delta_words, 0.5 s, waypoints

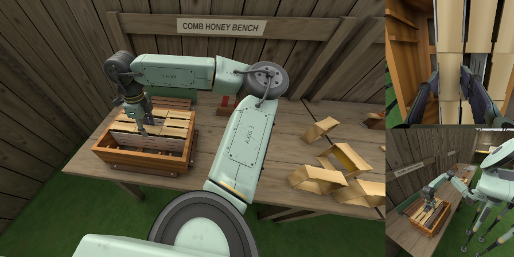R -189 398 352, 0 100 1, 14 -1 99, 47. Base. Head 8 49. Camera 519, 0 75 66, 100 0 0

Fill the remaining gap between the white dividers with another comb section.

R right 7 up 35 near 2 tipaway 0 open 1
